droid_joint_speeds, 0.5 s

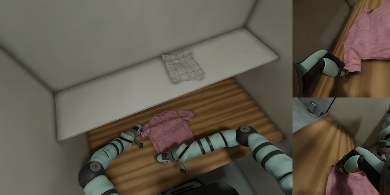R joints 57 20 -87 92 48 -41 38, 344 112 24, 3 9 -100, 30 95 9, 0, tips 11 35 105, 17 42 105, 4 42 105. L joints 78 45 -117 76 13 -6 96, 555 183 31, 7 -5 -100, -81 58 -9, 0, tips 14 -29 105, 19 -42 105, 4 -39 106. Torso joints 341. Base. Camera 190 138 1003, 52 -5 -85, -28 -95 -11

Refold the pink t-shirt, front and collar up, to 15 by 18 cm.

[-0.06, 0.14, 0.07, 0.17, -0.12, 0.05, 0.00, 1.00, 0.000, 0.000, 0.000, 0.000, 0.000, 0.000, 0.000, 0.000, 0.000, 0.20, 0.00, -0.09, 0.17, 0.14, -0.11, 0.06, 1.00, 0.000, 0.000, 0.000, 0.000, 0.000, 0.000, 0.000, 0.000, 0.000, 0.000, 0.000, 0.000, 0.000]
